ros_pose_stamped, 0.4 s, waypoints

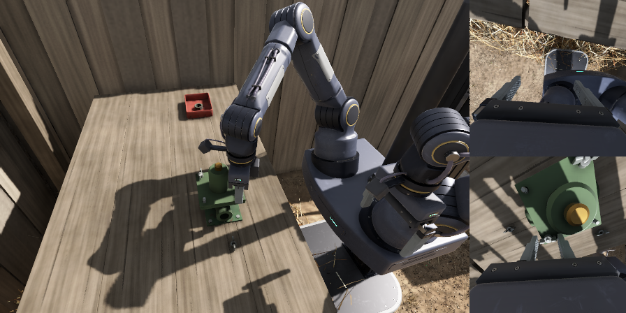R 454 -17 86, 0 0 -100, -39 -92 0, 40. L 220 220 173, 0 0 -100, 0 -100 0, 110. Base. Camera 607 440 641, -22 -72 -66, -96 29 0
right_pose: {position: {x: 0.4535, y: -0.0171, z: 0.0865}, orientation: {x: 0.980, y: -0.198, z: 0.001, w: 0.000}}
right_gripper: {position: 0.0395}
left_pose: {position: {x: 0.2200, y: 0.2202, z: 0.1729}, orientation: {x: -1.000, y: 0.000, z: 0.001, w: 0.000}}
left_gripper: {position: 0.1100}
base: {forward: 0.0000, left: 0.0000, turn_left: 0.000}

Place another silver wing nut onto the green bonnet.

right_pose: {position: {x: 0.4536, y: -0.0168, z: 0.0918}, orientation: {x: 0.980, y: -0.200, z: 0.000, w: 0.001}}
right_gripper: {position: 0.0437}
left_pose: {position: {x: 0.2200, y: 0.2204, z: 0.1728}, orientation: {x: -1.000, y: 0.000, z: 0.001, w: 0.001}}
